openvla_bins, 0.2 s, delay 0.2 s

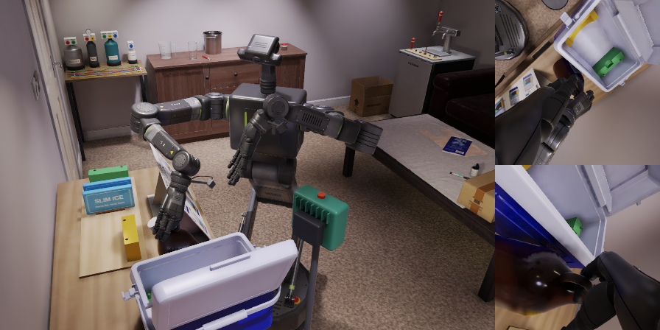R -266 207 1340, -50 76 42, 16 55 -82, 69, tips 16 -23 119, 20 29 96, 4 93 125, -12 94 121, -27 94 107. L -80 -24 1215, -93 28 -23, -12 -84 -53, 30, tips 55 -104 75, 27 -144 97, 5 -154 102, -18 -145 97, -40 -123 85. Base. Camera 1817, 0 -87 -49

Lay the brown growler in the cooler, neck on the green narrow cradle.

113 134 126 126 130 121 187 128 128 128 128 131 130 128 128 128 128 128 128 128 128 128 122 156 147 128 129 128 79 128 128 128 128 128 128 128 128 128 128 128 128 128 128 128 128 128 128
